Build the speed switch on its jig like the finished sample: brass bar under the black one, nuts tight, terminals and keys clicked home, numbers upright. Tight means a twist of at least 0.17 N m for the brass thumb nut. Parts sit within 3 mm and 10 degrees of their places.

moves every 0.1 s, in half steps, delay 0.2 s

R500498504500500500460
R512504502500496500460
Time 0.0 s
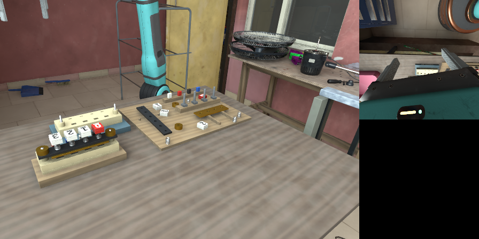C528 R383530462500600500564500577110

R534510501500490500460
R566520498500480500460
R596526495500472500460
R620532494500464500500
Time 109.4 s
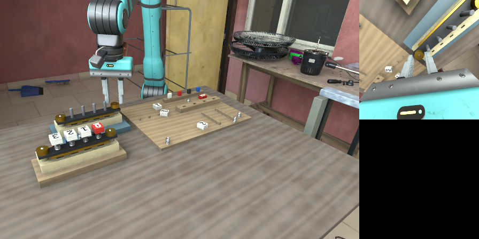C528 R455579425500600500400500494028

R500492502500404500500
R500496504500376500500
R500498504500368500500
R500498504498366500500
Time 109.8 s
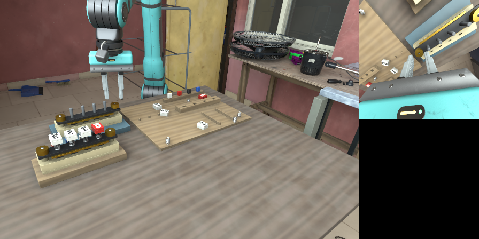C528 R455576425500600500405500468028

R500498502498366500500
R500496502498366500500
R500496502500366500500
R500498502500366500500
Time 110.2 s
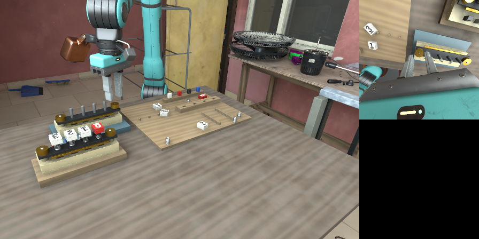C528 R455576425500600500460500409028

R500498502500366500500
R500496504498368500500
R498496504498368500500
R498496504498366500500
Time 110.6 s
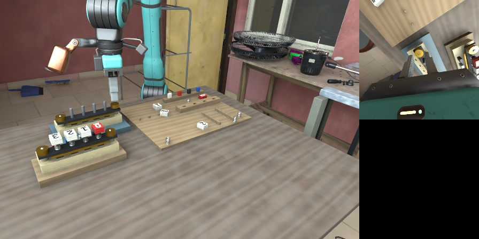C528 R455576425500600501541500409028

R498498502500366500500
R500498502500366500500
R500498502500368498500
R500496502500366498500
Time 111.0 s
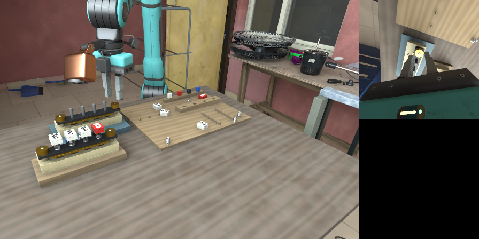C528 R455576425500600500595500469028

R500496502500366498500
R500496502500366500500
R500498504500368500500
R498498504500368500500
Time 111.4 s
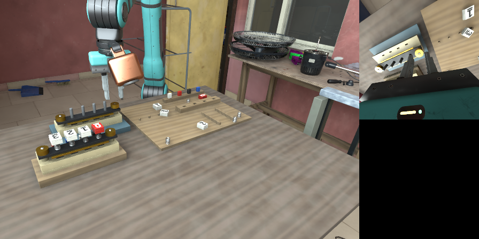C528 R455576425500600500587500550028

R498498502500366500500
R500496502500366500500
R500498502502366500500
R500504502502368500500
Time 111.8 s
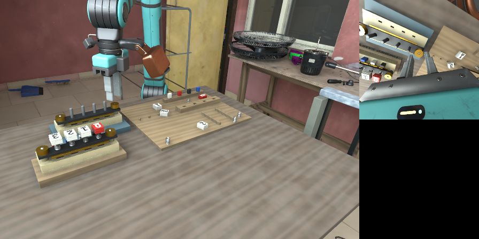C528 R455576425499600500522501598028

R500514502502368500500
R500522502500374500500
R500526504500384500500
R500524502500406500500
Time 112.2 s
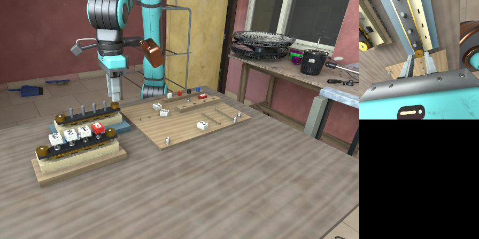C528 R455577425500600500442500582028

R500520502500430500500
R500512502500460500500
hold
hold
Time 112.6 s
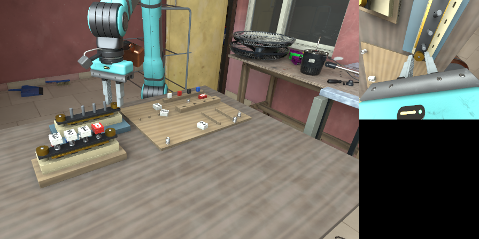C528 R455582425500600500405500532028

hold
R500496502500516500491
R500496502500534500500
R500496502500562500500
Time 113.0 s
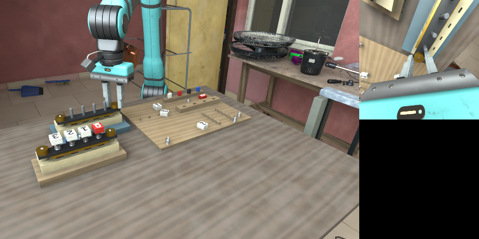C528 R455583425500600500403500525028

R500496502500584500500
R500496502500606500500
R500496502500620500500
R500496502500628500500
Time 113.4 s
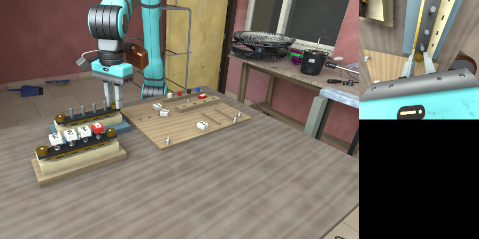C528 R455583425500600500416500554024

R500496502500630500500
R500496502500628500500
R500496502500628500500
R500496502498628500500
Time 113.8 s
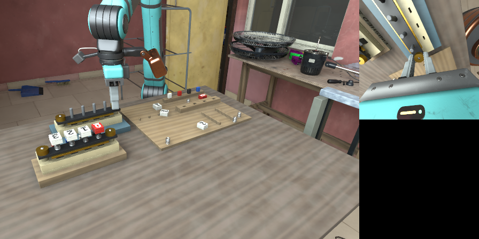C528 R455583425500600500478500597024

R500496502498630500500
R500496504498630500500
R500496504500630500500
R500496504500630500500
